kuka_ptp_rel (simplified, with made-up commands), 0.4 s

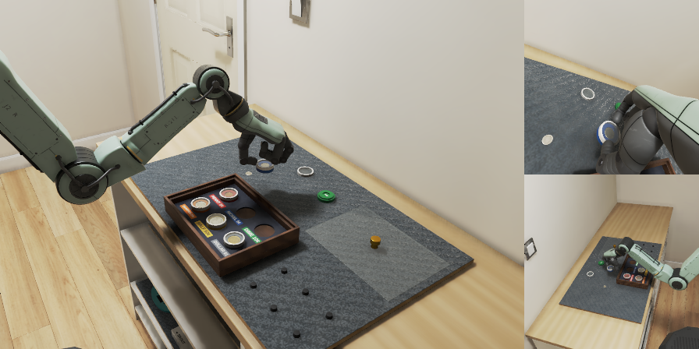R joints 15 19 105 -14 -89 21, 647 -180 91, 1 0 -100, 77 -63 1, 23, tips 23 27 129, 23 84 131, 8 54 76, -14 52 67. Torso joints 620. Base. Camera -34 -903 674, 58 62 -52, 74 -67 1

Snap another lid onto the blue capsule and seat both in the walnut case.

PTP_REL {A1 2.98, A2 -5.29, A3 8.55, A4 -6.66, A5 -6.12, A6 8.28}
GRIP(7.9)
SET_ring({ring_x 0.0, ring_y -1.0, ring_z 1.1})
